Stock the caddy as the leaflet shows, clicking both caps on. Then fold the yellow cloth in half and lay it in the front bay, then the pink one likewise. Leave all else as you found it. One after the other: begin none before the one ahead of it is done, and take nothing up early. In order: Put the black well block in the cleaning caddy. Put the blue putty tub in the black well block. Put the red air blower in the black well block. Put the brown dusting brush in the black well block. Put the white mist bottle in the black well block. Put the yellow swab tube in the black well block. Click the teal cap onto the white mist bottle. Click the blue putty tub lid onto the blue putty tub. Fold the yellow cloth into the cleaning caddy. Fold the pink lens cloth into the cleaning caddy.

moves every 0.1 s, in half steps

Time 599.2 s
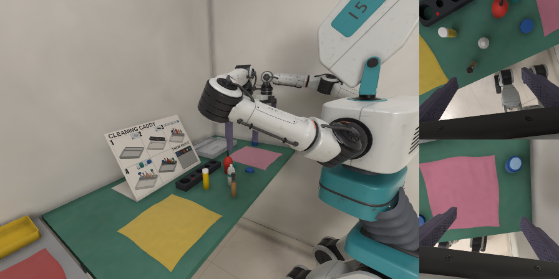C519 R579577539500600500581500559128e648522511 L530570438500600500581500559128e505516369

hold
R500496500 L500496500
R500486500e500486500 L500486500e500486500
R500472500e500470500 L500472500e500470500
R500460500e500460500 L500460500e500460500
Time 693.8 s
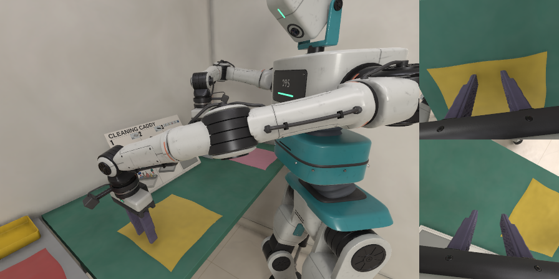C519 R493575438502600500470500405046e514499509 L448614373510599514419500559047e507525336

R460500439499464506500
R460500439499464506500
R462500441499462506500
R462500441500462508500
R463506445498464509500
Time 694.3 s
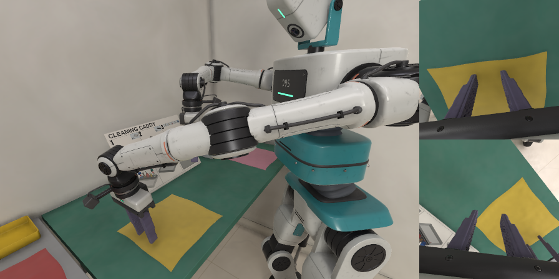C519 R482575421496600500505500400046e505500493 L448614373510599514419500559047e507525336

R469516452497464507500
R478534466497462507500
R487550480497462507500
R492562492497462507500
R497570497497462505500e500528508
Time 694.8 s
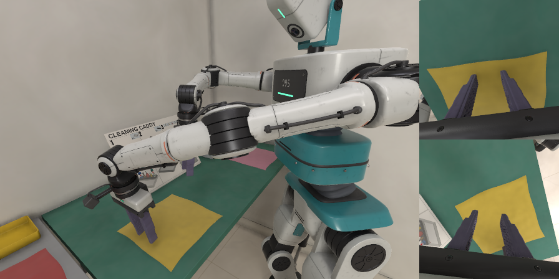C519 R477585413491600496540500408046e502506487 L448614373510599514419500559047e507525336

R500572498497464505500
R500570498495464507500
R500572498495462505500
R500572498495462505500
R500572498495464505500
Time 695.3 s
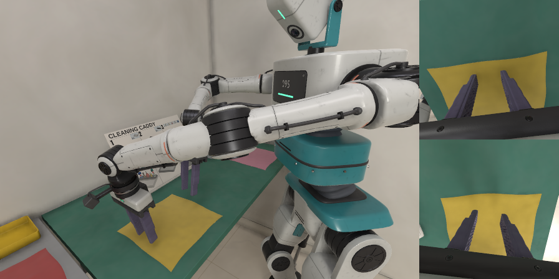C519 R477605413489599489570500429046e502516489 L448614373510599514419500559047e507525335

R500566498495466503500
R500542500498478502500
hold
hold
hold
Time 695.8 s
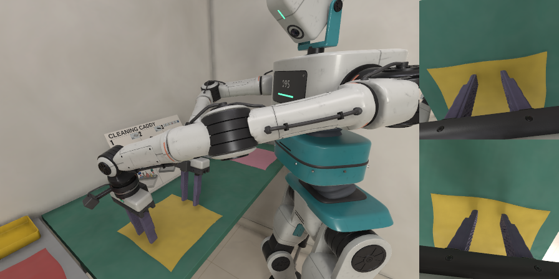C519 R477615412490598486581500441046e502521489 L448614372510599514419500559047e507525335

R501514496 L502516498
R500526492498500498500 L502530498
R501526494 L502528498
R500518498 L500518498500498500500
R500510500
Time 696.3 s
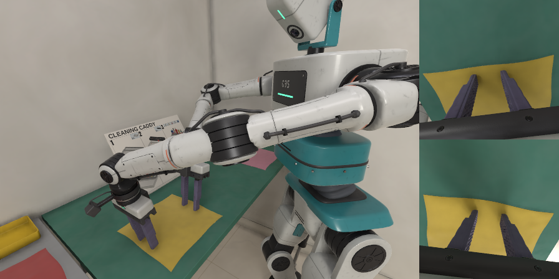C519 R477619411490598485581499441045e502524488 L448619372510598514419500559047e508528337

L500506500500500500497
hold
hold
L500506500500500498509
hold
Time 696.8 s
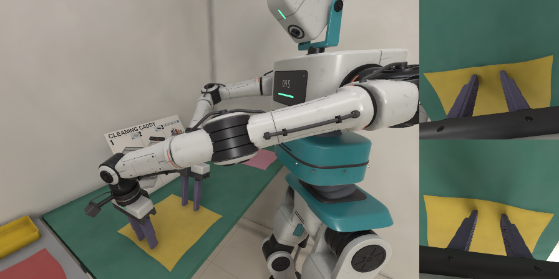C519 R477619411490598485581500441046e502524488 L448619372510598514419500559044e508529338

hold
hold
hold
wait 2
R500504500500500500490 L500506500500500500490
R500506500500500500490 L500506500500498500490
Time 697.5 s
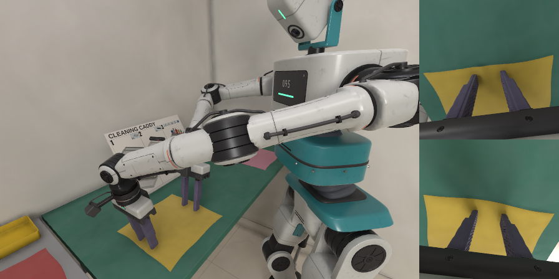C519 R477619411490598485581500441046e502524488 L448619372510598514419500559045e508529337

R500506500500500498490 L500506500500500500490
hold
R502506500500500500490 L502506500500500498490
R502506500500500500490 L502506500500500498490
R502506500500500498490 L500506500500500500490
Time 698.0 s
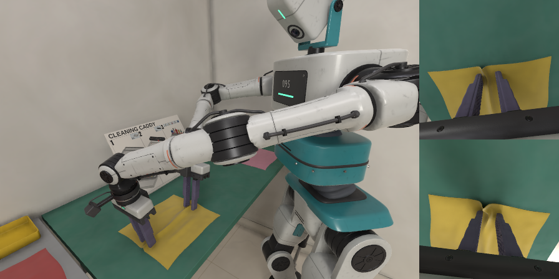C519 R477619411490598485581500441018e502524488 L448619372510598514419500559019e508529338

R500506500500500498490 L502506500500500500490
R500506502500500500491 L502506498500500500491
R502506502500502500492
R502506502
R502506502502500498495 L500506500500500498495
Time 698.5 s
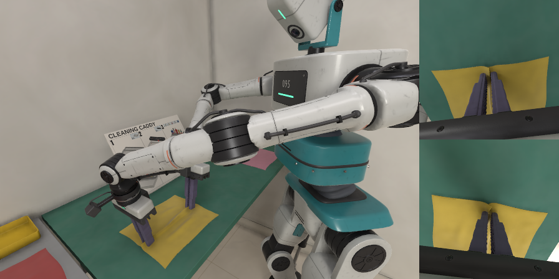C519 R477619411489598485580500441007e502524488 L448619372510598514419500559003e508528337

L500506500500500498495
hold
hold
hold
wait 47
R500464498500500500500 L500466502
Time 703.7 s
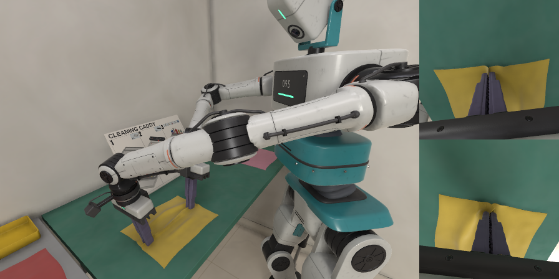C519 R477619411490598486581500441002e502524488 L449619372511598514419501558002e508529338

R497424497e498452509 L500424502e498438464
R495404497 L500402500500500502500
R500408500 L502406502
R500410500 L502410500
R500410500 L500408500
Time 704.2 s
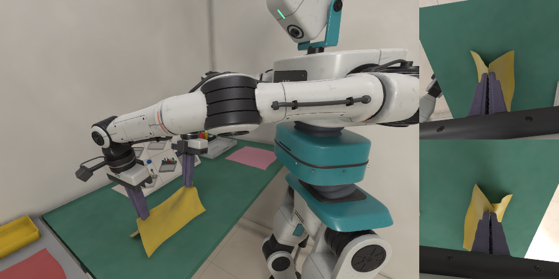C519 R476593411489598485581500441002e502511491 L449594372510599514419500558002e507513330

R500410500 L500408500
R500410500 L502410500
R500410500 L500410500
R500410500e508452500 L500410500
R500410500 L500410502
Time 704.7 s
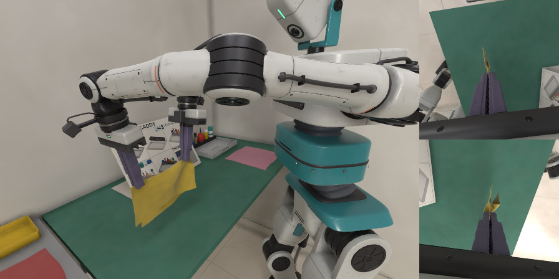C519 R476568411489598485581500441002e504499492 L449568372510598514419500558002e509500328

R500416500 L500416502
R500450500 L500450500
L500484500
hold
hold
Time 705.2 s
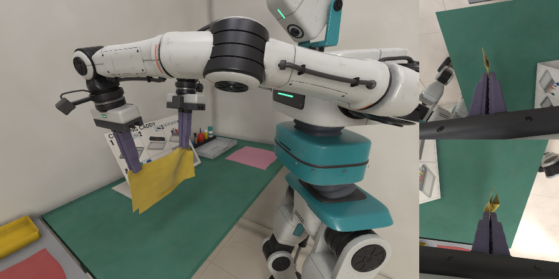C519 R476559410490598486581500441002e505494492 L449559372510598514419500558002e510495330

hold
hold
R500500500
B499500500
B492500500
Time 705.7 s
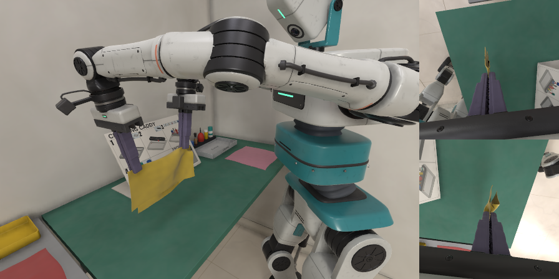C519 R476559411490598486581500441002e506494492 L449560372510598514419500558002e510495330

B478500500
B464500500
B452500500
B445500500
B442500500
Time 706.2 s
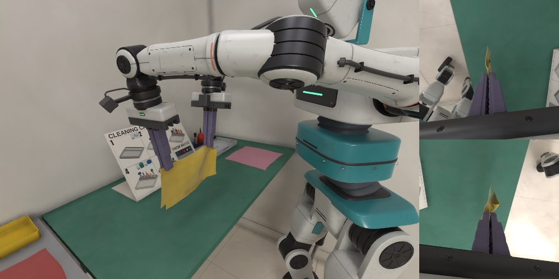C519 R500559412490598486581500441002e526494493 L472559374510598514419500559002e530495332

B444500500
B450500500
B461500499
B474500499
B489500500
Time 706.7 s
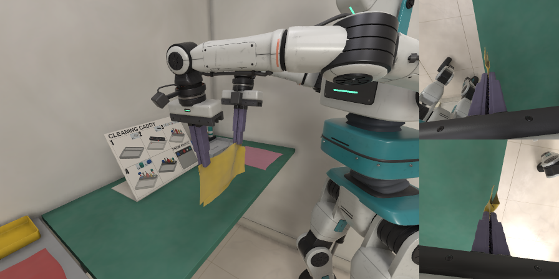C519 R522559414489598486581500441002e551494495 L495559376510599514419500559002e554495334

B500500505
B505500512
B505500521
L502498498 B506500531
R502500498 B508500539
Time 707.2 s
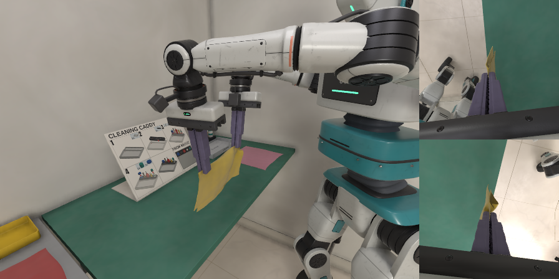C519 R519559405491598485585500447002e544494490 L495559365509599515415500552002e557495329

R500500498500498500500 B509501547
R498502498 L500502498 B511501554
R502500498 B512501561
L502500498 B514501567
B515501572
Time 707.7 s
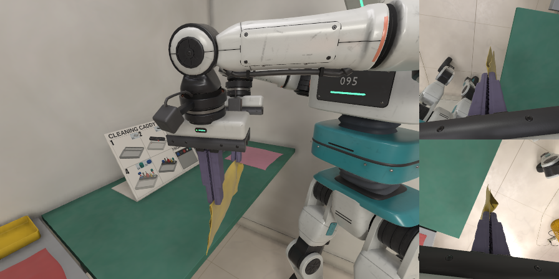C519 R516559377495598483595500468002e522494467 L501559332505598517405500532002e570495312

B516501576
B516501578
B516501580
B517501580
B517501580
